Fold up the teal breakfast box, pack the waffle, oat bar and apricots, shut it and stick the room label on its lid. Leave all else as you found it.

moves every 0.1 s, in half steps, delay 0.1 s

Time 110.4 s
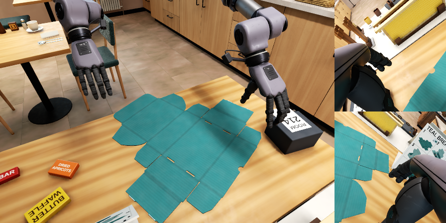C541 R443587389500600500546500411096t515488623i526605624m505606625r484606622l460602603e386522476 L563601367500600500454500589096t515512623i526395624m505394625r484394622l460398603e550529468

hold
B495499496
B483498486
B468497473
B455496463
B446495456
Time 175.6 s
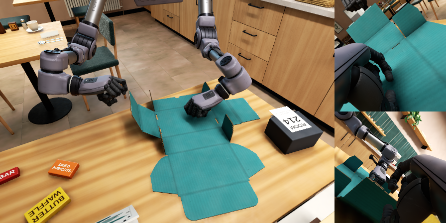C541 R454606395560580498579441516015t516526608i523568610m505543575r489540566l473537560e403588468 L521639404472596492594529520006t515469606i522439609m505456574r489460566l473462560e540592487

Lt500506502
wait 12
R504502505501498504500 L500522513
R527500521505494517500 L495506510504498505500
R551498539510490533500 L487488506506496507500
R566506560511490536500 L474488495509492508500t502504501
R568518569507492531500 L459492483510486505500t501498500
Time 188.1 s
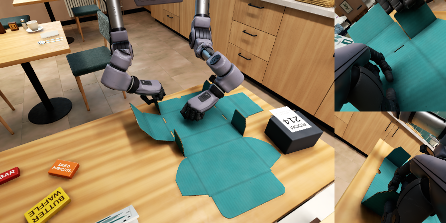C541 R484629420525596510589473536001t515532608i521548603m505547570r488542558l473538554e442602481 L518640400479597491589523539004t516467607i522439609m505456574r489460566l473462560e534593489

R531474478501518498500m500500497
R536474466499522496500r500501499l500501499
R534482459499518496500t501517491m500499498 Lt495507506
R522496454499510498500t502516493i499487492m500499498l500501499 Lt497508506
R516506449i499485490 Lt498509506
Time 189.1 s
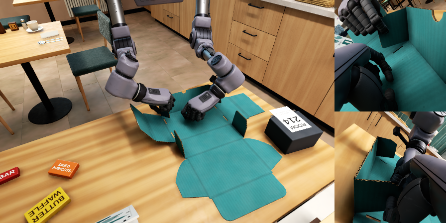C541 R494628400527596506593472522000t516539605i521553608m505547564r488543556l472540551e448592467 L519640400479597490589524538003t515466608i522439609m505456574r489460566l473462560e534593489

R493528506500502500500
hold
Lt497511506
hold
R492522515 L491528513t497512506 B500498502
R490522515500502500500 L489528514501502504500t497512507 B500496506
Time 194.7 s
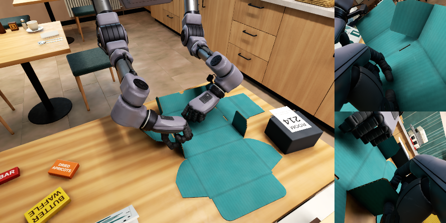C541 R507629359538588472590473535001t516531608i521550608m505544574r489540565l473538560e447568435 L518640399478597491583523551005t515468606i522439609m505456574r489460566l473462560e525589488

Rt500505499i500496499r500500499
Rt501512495i499490493m500500497r500500497l500500498 Lt501504502
R498502507t502516492i499487490
R495492518499500498500t502516492r500500497l500500497 Lt501504502
R489482534t502520491i499488491m500500497r500500497
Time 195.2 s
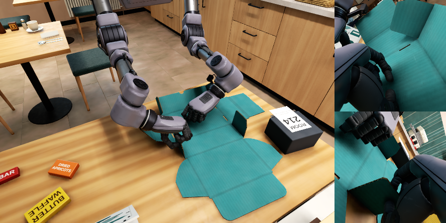C541 R507628360538588472590473535000t516532608i521546607m505545572r489540563l473538557e447569436 L519640398478597491583523551005t516468606i522439609m505456574r489460566l473462560e525589488

R486482546t503520491m500500497r500500497l500500498 Lt500503502
R484486551m500500497r500500497l500500498
R483492555t506520490i499488490m500500497r500501497l500500498
R481500556t507520489m500500497l500501498
R483510555
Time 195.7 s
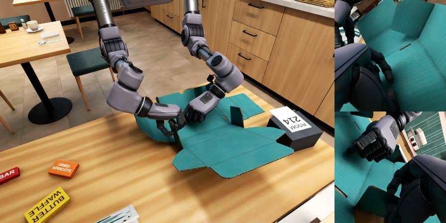C541 R503624369538587470590473535000t511532609i521545608m505547568r488541558l473538554e442587449 L519640398478597491583523551005t516468607i522439609m505456574r489460566l473462560e525589488

R483518555m500500498r500501498l500501498 Lt499503503
R483526555
R482534553m500499498l500501498
R483538549t508518491i499487488r500501499
R485540542 Lt498504503
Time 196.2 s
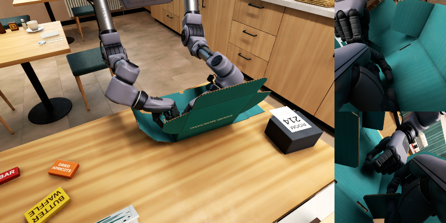C541 R499627381538587470590473535000t512534608i521546609m505546564r488542556l472539551e438597460 L519640399478597491583524551004t516467607i522439609m505456574r489460566l473462560e525589488

R492530529m500499499l500501500
Lt498504504
hold
R498512509
L493520512t498507504i500498500
L500490515t498512504i500495500
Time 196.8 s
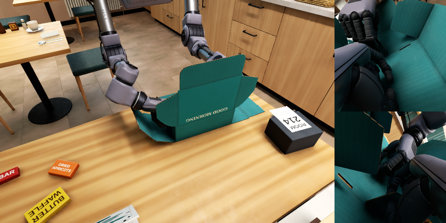C541 R498630384538587470590473535000t512534608i521546609m505547562r488543556l472541551e436600464 L519640399478597491583524551004t516467607i522439609m505456574r489460566l473462560e525589488

L511452517t499514504i501494500
R500512508 L528426519495504504500t500511502
L542422521494508502500t501499498
Rt509518491i499486487 L550428529494510500500t501495497
L554432536491508497500t501494497
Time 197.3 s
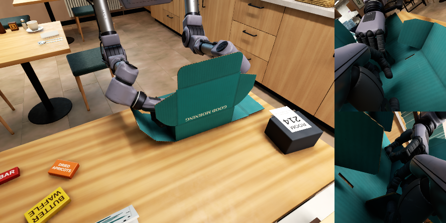C541 R497630385538587470589473535000t512534608i521546609m505546562r488543556l472541551e436600464 L524627403476596490584526548020t514480611i523433609m505456574r489460566l473462560e527591490

L556446550488502493500
L558458562485494490500
L556472569481488487500
L550480569481486485500
L527496565487488485500
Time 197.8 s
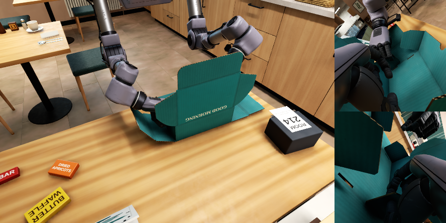C541 R497630385538587470589473535000t512534608i521546609m505546562r488543556l472541551e436600464 L539613415484596476585525546014t515474608i523433609m505456574r489460566l473462560e534599502

Rt510518491 L505512559495492485500
L493528546499494488500
L493538531500494492500
L497548511
L498550494501500498500
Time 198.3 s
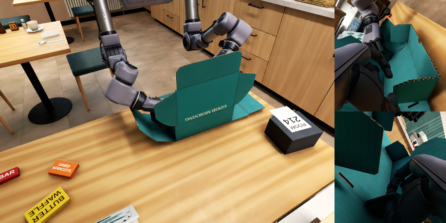C541 R497630385538587470589473535000t513534608i521546609m505546561r488543556l472541551e436600464 L542617428498595469584518551014t515474608i523433609m505456574r489460566l473462560e528606516

L500534492
hold
hold
Lt500501500i500501500
Lt500498500i499505500
Rt509518491i499485486
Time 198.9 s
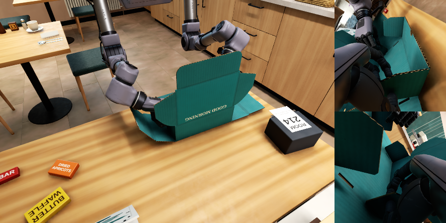C541 R497630385538587470589473535000t513534608i521546609m505546561r488543556l472541551e436600464 L542623427499595470584517551014t515474608i523433609m505456574r489460566l473462560e527607517

Lt500496500i499505500
Li500505500
Lt500497500i500505500
Lt500497500i500505500
Lt500497500i500505500
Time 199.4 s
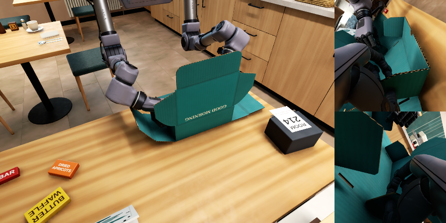C541 R497630385538587470589473535000t514534608i521546609m505546561r488543556l472541551e436600464 L542623427499595470584517551006t515470608i522441610m505456574r489460566l473462560e527607517

Lt500501500i500505500
Li499505500
Lt500498499i500501499
Lt501491497i500505496m500500498r500500498l500500498
Lt502485494i499510493m500500497r500500497l500500497
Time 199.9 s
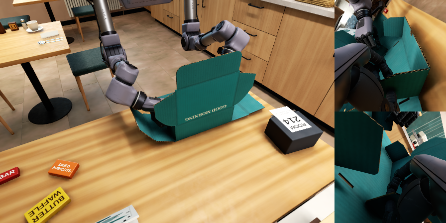C541 R497630385538587470589473535000t514534609i521546609m505546561r488543556l472541551e436600464 L542623427499595470584517551002t515470608i521448609m505456574r489460566l473462560e527607517

Lt502482492i499513491m500500497r500500497
Li499509494m500500497r500500497l500500498
Lt502484493i499508495m500500497r500500497l500500498
L501502498501498502500t502483492i499509494m500500497r500500497l500500498
L509506481509490503500i499510493m500500497r500500497l500500498
